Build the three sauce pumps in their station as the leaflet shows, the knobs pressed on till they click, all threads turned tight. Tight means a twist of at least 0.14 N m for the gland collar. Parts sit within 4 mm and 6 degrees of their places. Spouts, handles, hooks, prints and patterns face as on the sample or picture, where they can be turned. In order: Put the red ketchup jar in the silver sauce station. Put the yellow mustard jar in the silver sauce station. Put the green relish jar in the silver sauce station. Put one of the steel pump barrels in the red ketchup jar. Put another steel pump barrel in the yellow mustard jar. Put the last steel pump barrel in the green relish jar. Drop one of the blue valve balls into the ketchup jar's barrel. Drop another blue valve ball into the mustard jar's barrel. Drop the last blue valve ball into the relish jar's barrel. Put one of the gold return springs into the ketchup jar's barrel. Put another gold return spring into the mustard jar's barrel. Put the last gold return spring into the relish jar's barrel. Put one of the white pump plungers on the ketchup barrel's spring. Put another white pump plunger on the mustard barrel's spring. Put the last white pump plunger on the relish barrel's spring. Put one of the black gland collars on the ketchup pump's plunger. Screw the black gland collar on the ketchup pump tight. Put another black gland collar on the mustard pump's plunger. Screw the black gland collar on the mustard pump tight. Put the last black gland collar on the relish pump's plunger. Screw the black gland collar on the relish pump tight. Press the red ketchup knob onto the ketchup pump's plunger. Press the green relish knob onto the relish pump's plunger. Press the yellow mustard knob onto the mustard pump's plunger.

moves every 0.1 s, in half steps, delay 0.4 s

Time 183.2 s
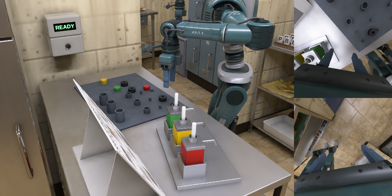C528 R553604701500600500525500597110e625543723 L521614493498600500547501588058e590558460

L492558590502546501500
L493554586500540500500
L493544569500530500500
L495532550500520500500
L497516526
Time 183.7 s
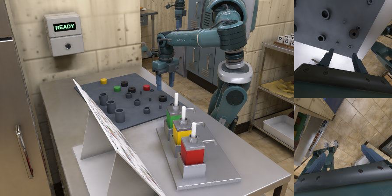C528 R553604701500600500525500597110e625543723 L518629517499600500583501556058e569558461

L498504508502502501500
hold
hold
L498516499
L497532501
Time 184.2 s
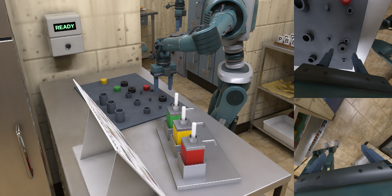C528 R553604701500600500525500597110e625543723 L517638531499600500593501538058e551563467

L499546502
L500550500
L500542500e482506511
L500528500
L499512502500502500500
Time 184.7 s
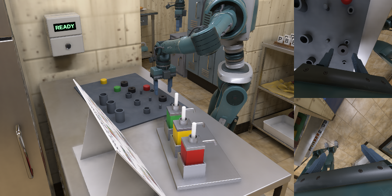C528 R553604701500600500525500597110e625543723 L516643531499600501593501538058e550564467

hold
hold
L500500500500500500475
hold
hold
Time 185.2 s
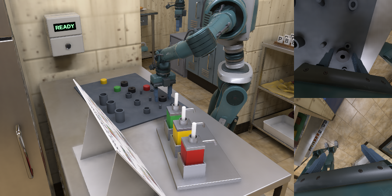C528 R553604701500600500525500597110e625543723 L516651531499600500593501537058e547565469

hold
hold
hold
L500500500500500500493
L500500500500500500504
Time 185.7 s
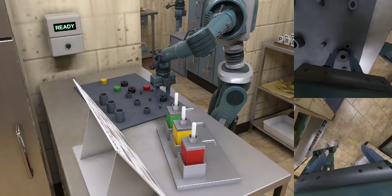C528 R553604701500600500525500597110e625543723 L516651531499600500593501537038e546565469

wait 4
L504478489500498500500
L508456474500494500500
L513438450500486500500
L516432428500480500500
L516430415500474500500
L517430413500472500500
L515430412498468499500
L514432411498466499500
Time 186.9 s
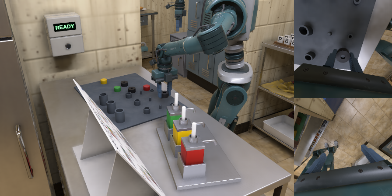C528 R553604701500600500525500597110e625543723 L518641523499600501590501544038e555562465

L512432410500464500500e584500502
L512432410500464500500e572502507
L512432410498462499500e559506506
L512432410498462499500
L509434411500462500500
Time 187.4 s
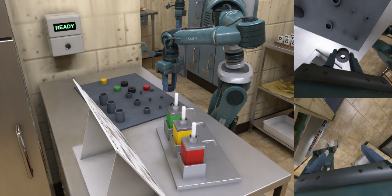C528 R553604701500600500525500597110e625543723 L523622500499600500574501567038e583556459

L509436408500460500500
L508448401498460499500
L509466395498462499500e508500502
L509488390500462500500
L510504389500462500500
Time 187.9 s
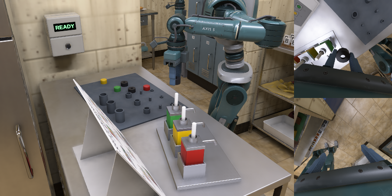C528 R553604701500600500525500597110e625542723 L526604476498600501546500589038e599557461

L511512387498464499500
L509514388497466501500
L509514388497468501500e480502495
L510514386497470501500e469506494
L509514388498472499500
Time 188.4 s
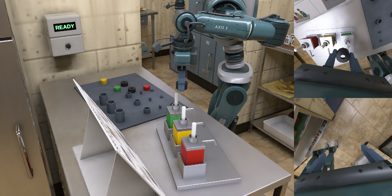C528 R553604701500600500525500597110e625543723 L529598447499600501512499599038e602556462

L510514393498474499500
L508510413497480501500
L506508437497488501500
L501504466
L498502487498498499500
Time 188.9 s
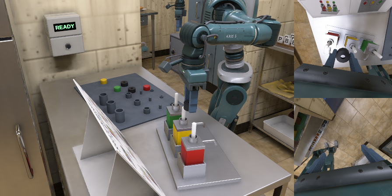C528 R553604701500600500525500597110e625542723 L532602417499600501484498599038e595556460

hold
hold
L497510501
L497520501
L497524501
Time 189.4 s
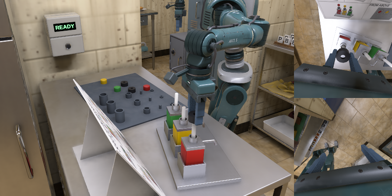C528 R553604701500600500525500597110e625542723 L533603406499600500475499597038e586555459

L499524502
L500522500
L500522500
L500522500
L502524501
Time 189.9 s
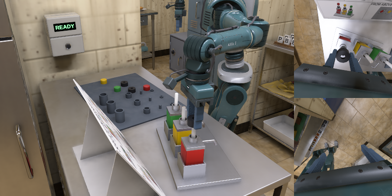C528 R553604701500600500525500597110e625542723 L532607406499600500475499597038e586556459

L502522501
L502520501
L500512500
L500504500
hold
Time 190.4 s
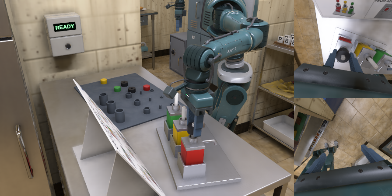C528 R553604701500600500525500597110e625542723 L533613406499600500475499597038e586557459

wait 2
L500502500
L500506500
L500510500
L500510500
L500510500
L500514500
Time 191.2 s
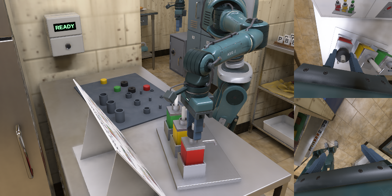C528 R553604701500600500525500597110e625542723 L533616406499600500475499597038e586557459

L500500500
hold
hold
hold
hold
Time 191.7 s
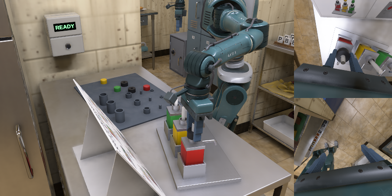C528 R553604701500600499525501597110e625542723 L533617406498600500475500597038e586558459

hold
hold
hold
hold
L500498500
L498500499
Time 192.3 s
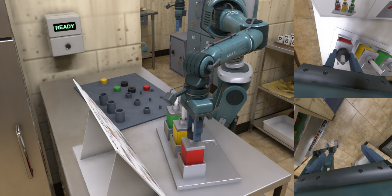C528 R553604701500600500525500597110e625542723 L533617406499600500475499597038e586558459

L498504499
L499510502
L500512500
L500512500
L500514500
L500500500
hold
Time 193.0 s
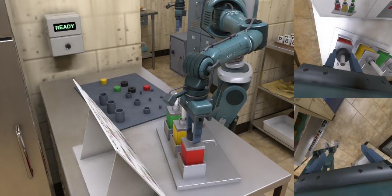C528 R553604701500600500525500597110e625542723 L532618406499600500475500597038e586558459

hold
hold
hold
hold
L500502500500518500500
